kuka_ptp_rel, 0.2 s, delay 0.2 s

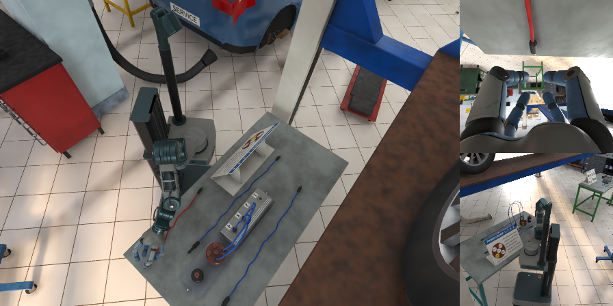R joints 114 -34 27 125 28 -15 -10, -82 -650 96, -35 -70 -63, 39 -72 58, 45, tips 0 -32 157, 32 0 157, 0 32 158, -31 0 157. Torso joints 585. Base. Camera 264 -809 1363, 1 52 -86, 100 6 4

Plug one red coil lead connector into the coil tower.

PTP_REL {A1 -0.31, A2 0.41, A3 2.42, A4 -0.29, A5 0.37, A6 -1.90, A7 0.89}
